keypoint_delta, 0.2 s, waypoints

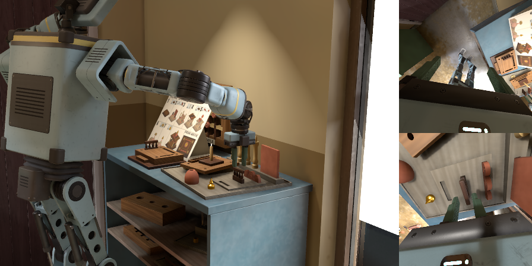R 153 520 1893, 0 100 0, 90 0 44, 30. L -548 188 2415, 0 100 0, 99 0 -17, 110. Base. Camera 610, 0 21 98, 100 0 0

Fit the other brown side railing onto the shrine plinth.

R498514503502501502501501504 L500500500
